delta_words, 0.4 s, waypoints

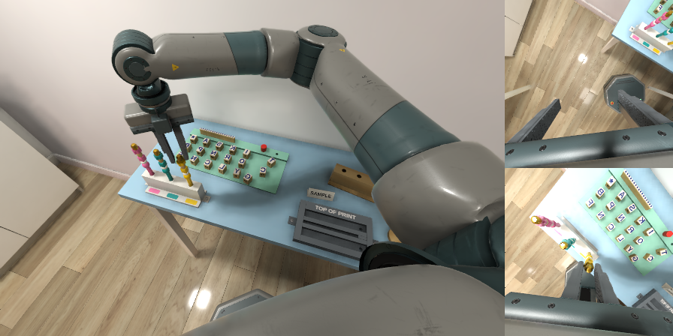R -197 435 369, 0 100 0, 95 0 32, 24. L -554 263 114, 0 100 0, 94 0 35, 128. Base. Camera 652, 0 80 60, 100 0 0

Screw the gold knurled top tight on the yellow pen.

R away 1 ccw 58 L right 0 tipaway 0 B500500500
